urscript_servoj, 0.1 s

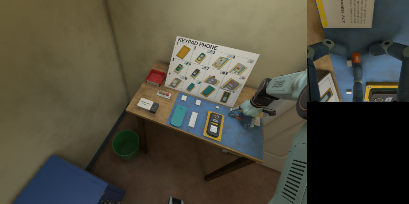R joints 8 48 82 2 43 -157, 562 -79 2, 0 0 -100, -84 54 0, 43, tips 0 -29 133, 25 15 133, -26 15 133. Torso joints 276. Base. Camera 41 235 693, 54 20 -82, 35 -94 0
servoj([0.1346, 0.8300, 1.4282, 0.0320, 0.7465, -2.7328])
rq_move(178)
set_thumb([0.000, -0.029, 0.133])
set_index([0.025, 0.015, 0.133])
set_middle([-0.026, 0.015, 0.133])
set_torso([0.276])
set_base([0.000, 0.000, 0.0000])

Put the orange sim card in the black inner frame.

servoj([0.1345, 0.8406, 1.4254, 0.0323, 0.7370, -2.7327])
rq_move(179)
set_index([0.026, 0.015, 0.133])
set_middle([-0.025, 0.015, 0.132])
